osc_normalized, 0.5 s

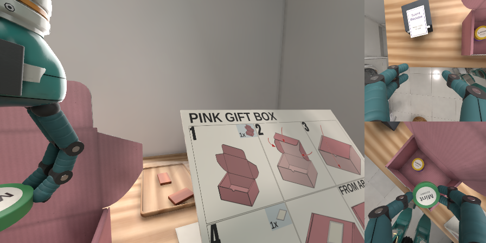R 367 -7 188, 21 14 -97, 37 -93 -6, 47, tips 0 -32 145, 12 32 146, -12 33 146. L 422 311 220, 27 6 -96, -49 -85 -20, 68, tips 0 43 145, 12 -42 147, -12 -43 147. Base. Head -43 5. Camera 175 -63 266, 73 -68 -9, -68 -73 0

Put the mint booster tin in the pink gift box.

[0.273, 0.398, -0.334, 0.026, 0.040, -0.171, 0.49, 0.000, 0.000, 0.000, 0.000, 0.000, 0.000, 0.000, 0.000, 0.000, 0.000, 0.000, 0.000, 0.000, 0.000, 0.000, -0.08, 0.000, 0.000, 0.000, 0.000, 0.000, 0.000, 0.000, 0.000, 0.000, 0.000, 0.000, 0.000, 0.000, 0.000]
